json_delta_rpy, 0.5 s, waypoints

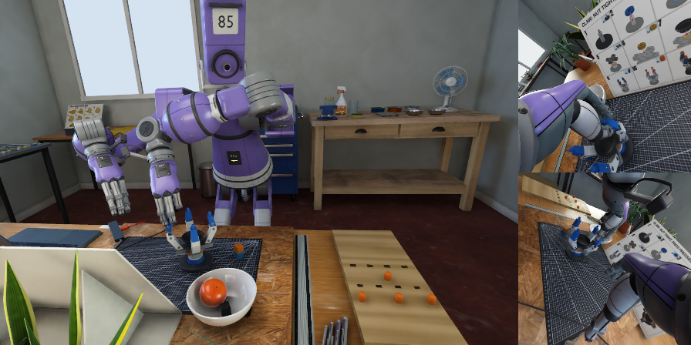R 416 -258 171, 0 -1 -100, 70 71 -1, 96, tips 15 -12 123, 21 106 124, 4 106 125, -13 107 122. L 492 -81 165, -5 5 -100, -89 -46 3, 9, tips 15 -33 124, 25 -57 126, 6 -57 125, -10 -43 56. Base. Camera 1081 223 479, -94 -11 -32, -11 99 -4

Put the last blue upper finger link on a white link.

{"right": {"position": {"x": 0.1, "y": -0.2, "z": 0.0}, "thumb": {"thumb_x": -0.1, "thumb_y": 0.1, "thumb_z": 0.0}, "index": {"index_x": 0.1, "index_y": -0.1, "index_z": 0.0}, "middle": {"middle_x": -0.1, "middle_y": -0.1, "middle_z": 0.0}, "ring": {"ring_x": 0.0, "ring_y": -0.1, "ring_z": 0.0}}, "left": {"position": {"x": 0.8, "y": 1.3, "z": -2.0}, "rotation": {"roll": -1.6, "pitch": -1.0, "yaw": 4.2}, "grip": 0.00, "thumb": {"thumb_x": 2.8, "thumb_y": -8.4, "thumb_z": -2.1}, "index": {"index_x": -2.0, "index_y": 7.9, "index_z": -3.0}, "middle": {"middle_x": -0.1, "middle_y": 3.0, "middle_z": -0.8}, "ring": {"ring_x": 0.0, "ring_y": -0.3, "ring_z": 0.1}}}
